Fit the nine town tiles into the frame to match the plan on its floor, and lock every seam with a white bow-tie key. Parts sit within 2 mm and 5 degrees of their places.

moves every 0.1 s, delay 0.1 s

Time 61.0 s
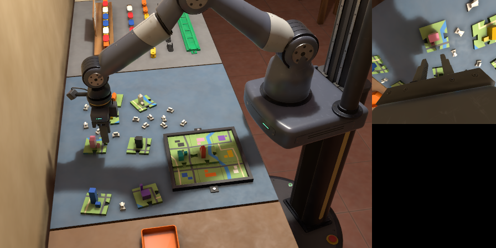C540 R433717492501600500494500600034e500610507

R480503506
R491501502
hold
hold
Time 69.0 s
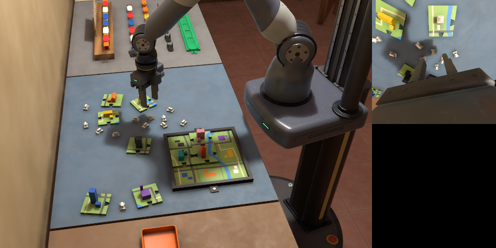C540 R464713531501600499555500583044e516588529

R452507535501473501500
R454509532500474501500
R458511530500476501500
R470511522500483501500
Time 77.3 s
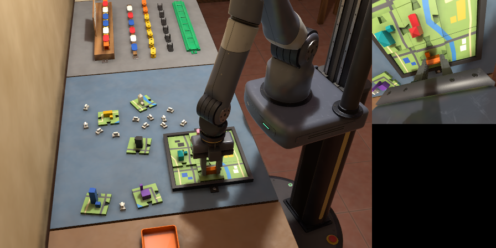C540 R515725461500600500599500516030e535587483

hold
hold
R500496501
R500490501
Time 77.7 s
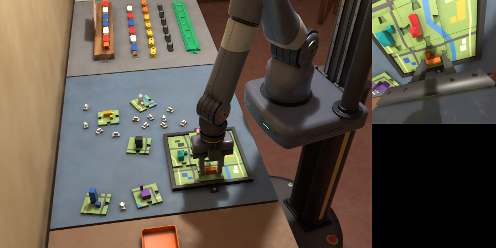C540 R515725461500600500599500516040e536587483

R500484501
R499483502
R490485507500501500500
R478489514500503500500
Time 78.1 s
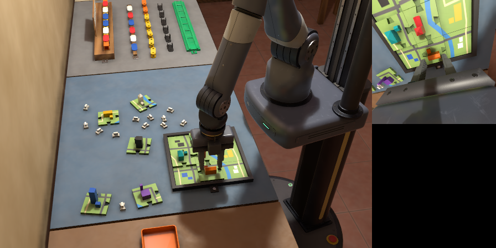C540 R514718462500600500599500516040e539583486

R466492521500504500491
R457495526500505500500
R452497528500506500500
R449499530500506500500
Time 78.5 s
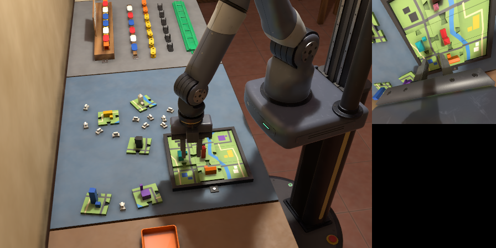C540 R498715471500600500600500509031e533583494

R449499531500506500500
R450500531500506501500
R452501529500506501500
R454502527501506501500
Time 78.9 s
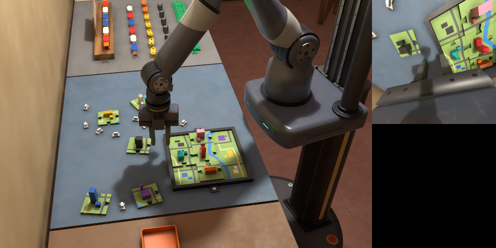C540 R475715484500600499600500500031e522587502

R463503522501504500500
R476503515500503500500
R488502508
hold
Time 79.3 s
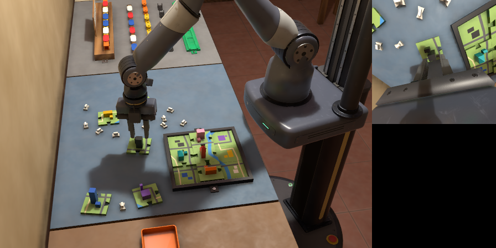C540 R461717492501600500600499494031e513593507

R500500500
hold
hold
hold
hold
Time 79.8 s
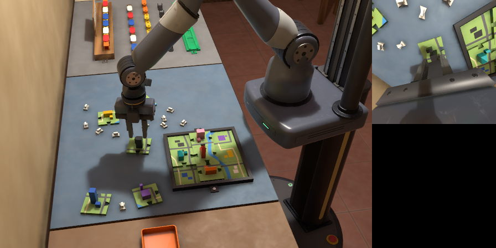C540 R460717492500600500600500494031e513594507

hold
hold
hold
R502499501
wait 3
R501506500
R501514500
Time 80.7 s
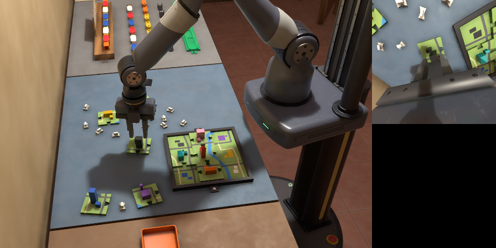C540 R460717492500600500600500494031e513594507

R500518500
R500518500
R501515501
R501510501
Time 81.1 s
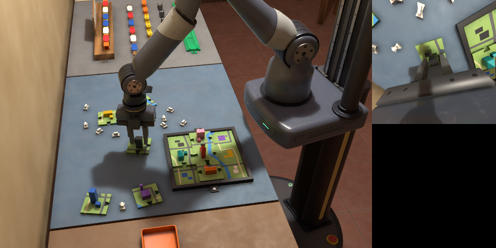C540 R460724492500600500600499494031e509598506

hold
hold
hold
hold
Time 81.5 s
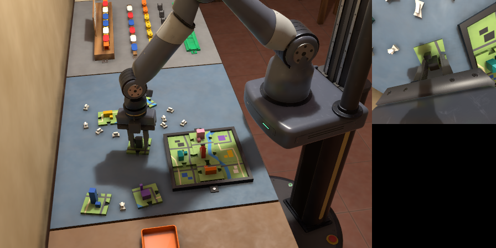C540 R460727492500600500600500494031e508600506

hold
hold
hold
R501500500500500500468
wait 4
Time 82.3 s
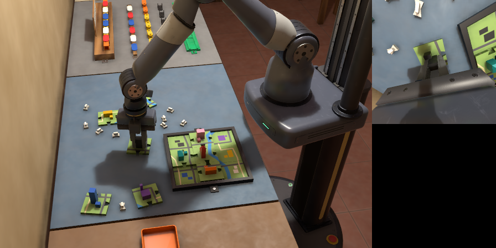C540 R460727492500600500600500494019e508600506

hold
R504495501
R509488502500499500500
R518483502500496501500
R530482502500494500500
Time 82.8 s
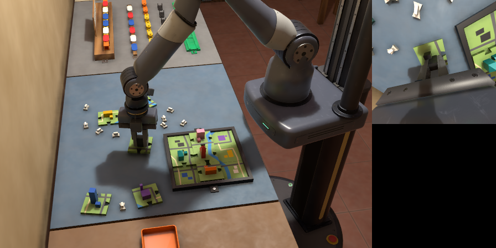C540 R462725492500600500600500495019e510598506

R538486503500493500500
R542492503500492500500
R542498503500491500500
R541501503500491499500
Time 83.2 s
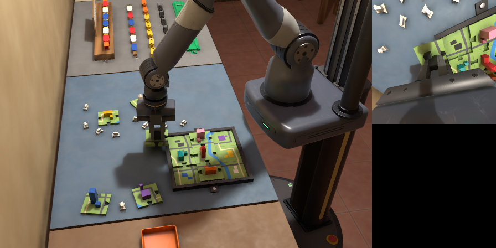C540 R477719493500600500600500505019e519588507

R533504503500493499500
R523507502500496500500
R512506501500498500500
hold
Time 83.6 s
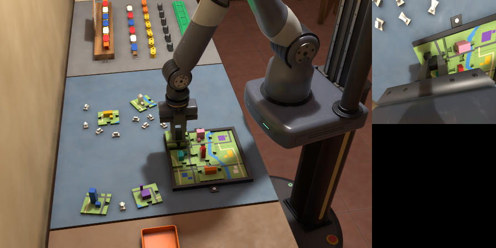C540 R492721494500600500599500516019e523585506

hold
R500499501
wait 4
R500500500
R500501500
R500503500
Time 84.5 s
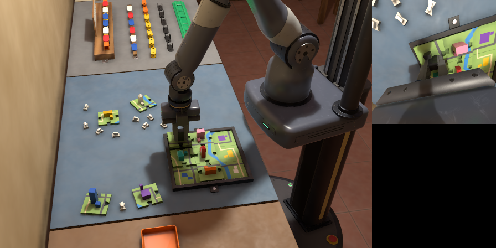C540 R493722494500600500599500516019e523585506

R500504500
R501504500
R502504500
R502503500
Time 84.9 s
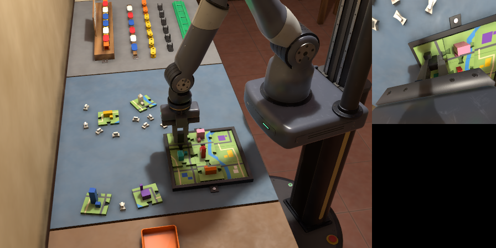C540 R492724494500600500599500516019e522586505

R501502500
R500502501
R500501501
hold
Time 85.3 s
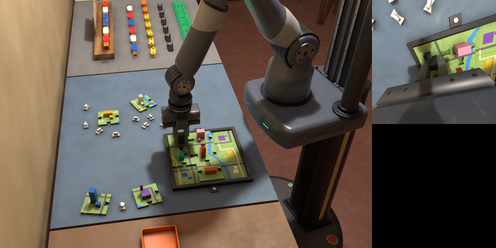C540 R493725494500600500599500516019e521587504

hold
R501500500500500500510
hold
hold
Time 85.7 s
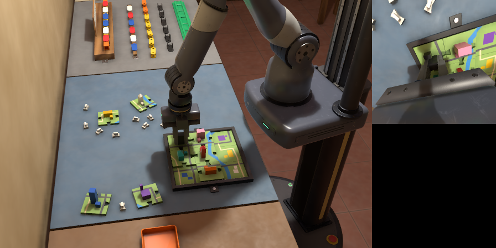C540 R493725494500600500599500516023e521587504

R500499501
R500497501
R500488501
R501478501
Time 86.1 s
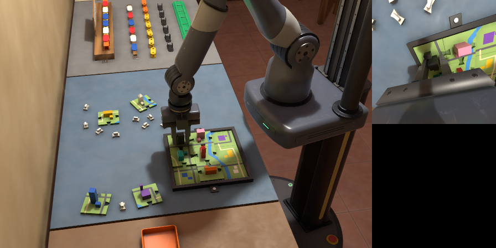C540 R493725494500600500599500516029e521587504

R500474501500499500500
R496476503500496500500
R484482510500489500500
R473489517500481500497
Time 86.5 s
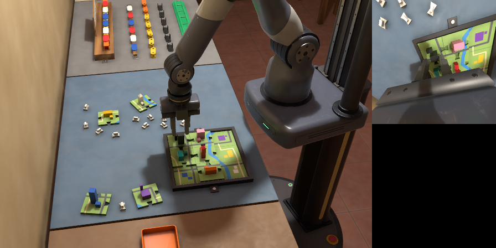C540 R492715494500600500598500519029e528581508

R462496523500473500500
R454500526500467500500
R451503528500465500500
R450505530500464501500
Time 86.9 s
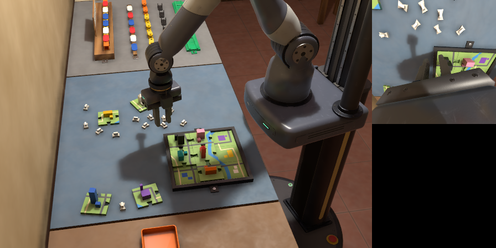C540 R476712503501600500584500554026e523584513

R452507529500464501500
R451508529500464501500
R451508528500464501500
R451508529500464501500
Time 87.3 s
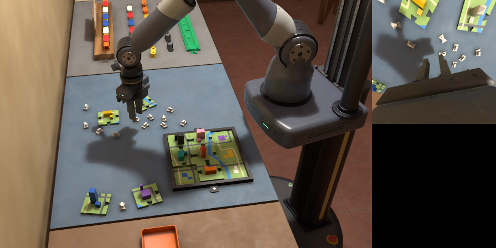C540 R454715516501600499544500590026e510594520

R454508527501466501500
R460507524501470501500
R470506518500478501500
R483504511500486501500
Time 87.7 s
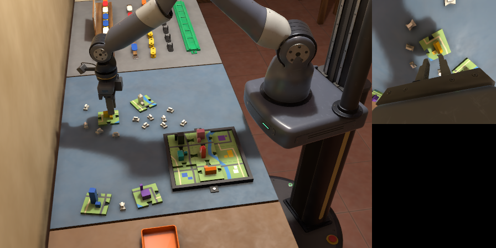C540 R433719527501600500494500600026e499608526

R492502505500493501500
hold
hold
hold
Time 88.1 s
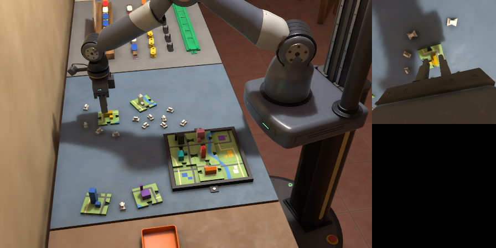C540 R428720530500600500481500598026e497612528

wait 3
R502503500
R502508500
R501512500
R500512500
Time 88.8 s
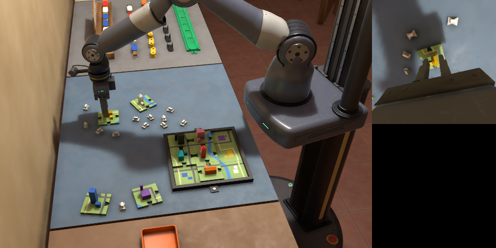C540 R429722530500600500481500598026e496613528

R501509500
R502506500
R501502500
hold
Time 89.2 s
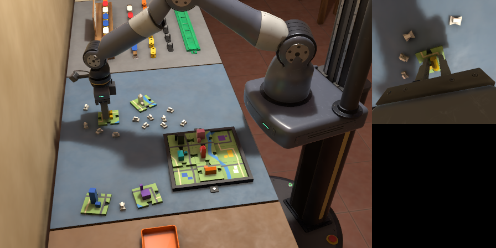C540 R429727530500600500481500598026e495616528

R501499500
hold
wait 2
R501499501500501500474
hold
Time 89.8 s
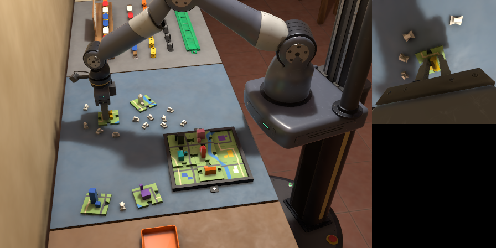C540 R428727530500600500481500598026e495616528

R501499500500500500500
hold
hold
hold
R504496499500501500500
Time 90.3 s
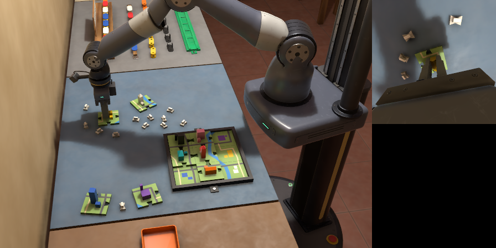C540 R428727530500600500482500598013e495616528

R511490496500504500500
R522484491500509500500
R534481485500515500500
R543481481500519500500
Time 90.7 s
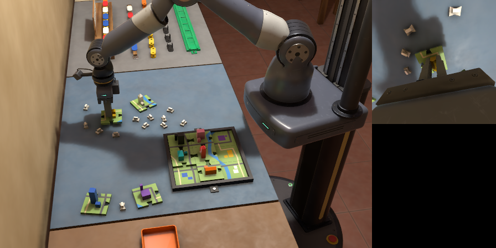C540 R433723528500600500489500599013e498610527

R549483479500521499500
R551485479500523499500
R550486478500523500500
R550486478500522500500
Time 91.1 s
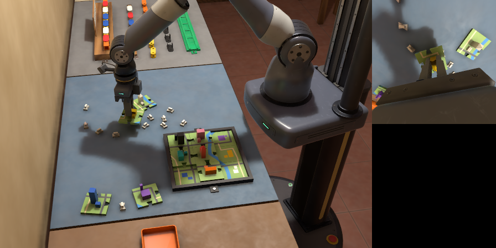C540 R453716519500600500520500598013e510594522

R550487479499522499500
R550488479499522499500
R550489479500522499500
R549490478500522499500
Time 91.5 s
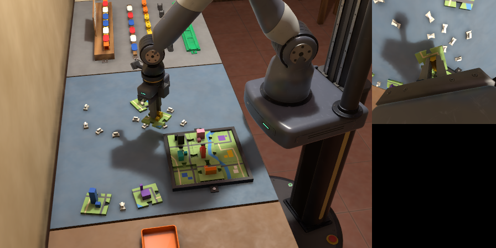C540 R475711510500600500552500586013e524583517

R550491478500523500500
R549492479500522500500
R550494479499522500500
R550497478499523499500
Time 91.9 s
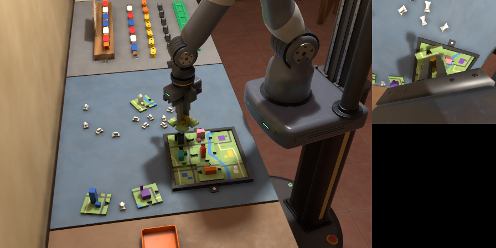C540 R497707500499600501577500564013e538575513

R550500478499523499500
R548505479500522499500
R545512480500521499500
R537519484499517500500
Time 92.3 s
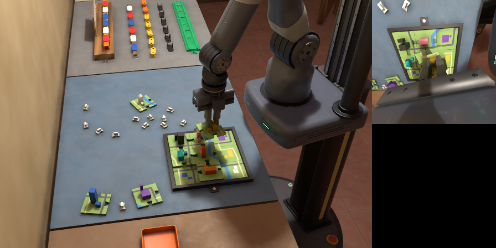C540 R519707491500600500594500534013e549571509

R524524490499511500500
R512526495500506499500
R504526498
R500519500
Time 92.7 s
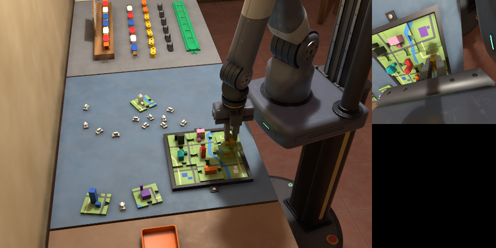C540 R531717486500600500599500516013e544576498

R500508501
hold
hold
hold
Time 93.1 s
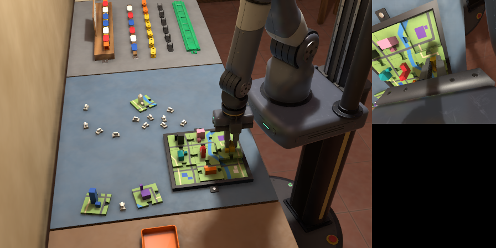C540 R531722486500600500599499516013e539580493

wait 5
R499500500
hold
hold
hold
R500500501
R500501501
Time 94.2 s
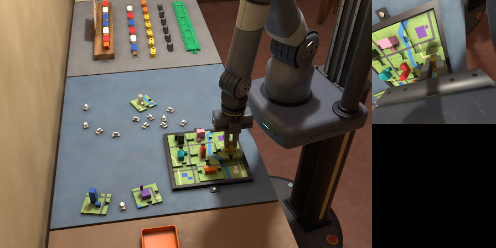C540 R530722486500600500599500516013e539580493

R500503501
R500504501
R500504501
R500504501
